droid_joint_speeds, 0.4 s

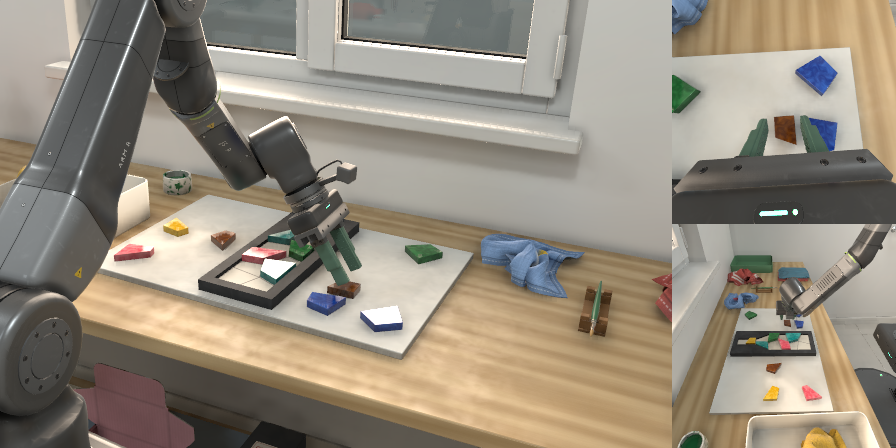R joints -7 51 85 -42 53 120, 624 -95 54, 6 -53 -85, -100 -10 0, 44. Torso joints 378. Base. Camera -330 -565 605, 81 42 -41, 47 -88 3

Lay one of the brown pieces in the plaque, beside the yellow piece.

[0.00, 0.03, 0.01, -0.02, -0.03, 0.03, 0.60, 0.000, 0.000, 0.000, 0.000]
